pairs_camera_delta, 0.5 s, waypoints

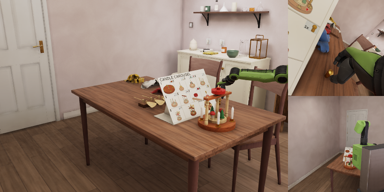R 547 -3 2000, -1 92 39, -35 -36 86, 38, tips 15 20 124, 24 73 125, 6 74 125, -10 40 66. Base. Camera 672, -2 -95 -30

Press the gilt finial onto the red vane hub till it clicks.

position x=-2 y=+13 z=+3 rotation rx=+0.1 ry=-1.8 rz=-0.3 grip=+1 thumb thumb_x=+0 thumb_y=+0 thumb_z=+0 ring ring_x=+0 ring_y=+0 ring_z=-1 | base forward=+0 left=+0 turn_left=+0.0
